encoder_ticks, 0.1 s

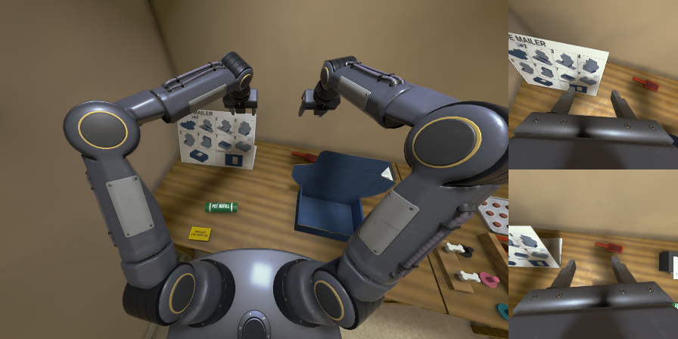R joints -21 24 -16 78 -20 51 13, 610 -219 382, 50 -2 -87, -3 -100 0, 68. L joints -8 41 36 69 -58 69 45, 620 41 382, 50 -2 -87, -3 -100 0, 68. Torso joints 528. Base. Head 0 53. Camera 48 -2 774, 60 0 -80, 0 -100 0
1814,2326,1871,2933,1815,2634,2201,68,1956,2511,2452,2830,1383,2829,2563,68,528,0,0,2048,2047,2652

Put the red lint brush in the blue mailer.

1814,2326,1871,2934,1815,2634,2201,67,1956,2511,2452,2830,1383,2829,2563,68,528,43,31,2073,2048,2652
